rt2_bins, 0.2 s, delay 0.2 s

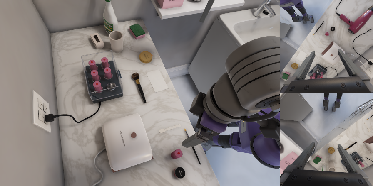R 488 -51 324, 0 0 -100, 0 100 0, 80. L 389 421 329, 1 1 -100, -1 100 1, 80. Camera 478 592 724, 16 -43 -89, -89 -46 6

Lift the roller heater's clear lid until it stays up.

0 124 111 128 128 128 128 0 154 108 115 134 114 143 0
